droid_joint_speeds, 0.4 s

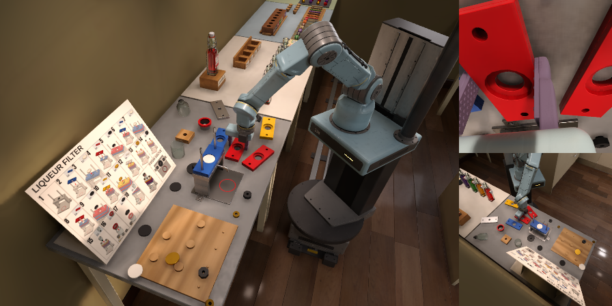R joints -11 48 -33 113 36 38 -103, 515 -106 868, -2 -1 -100, -64 77 0, 55. Torso joints 559. Base. Camera 1024 636 1689, -37 -62 -69, -87 50 1

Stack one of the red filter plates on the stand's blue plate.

[-0.22, -0.28, -0.31, -0.06, -0.42, 0.42, 0.14, 0.37, 0.003, 0.000, 0.000, 0.000]
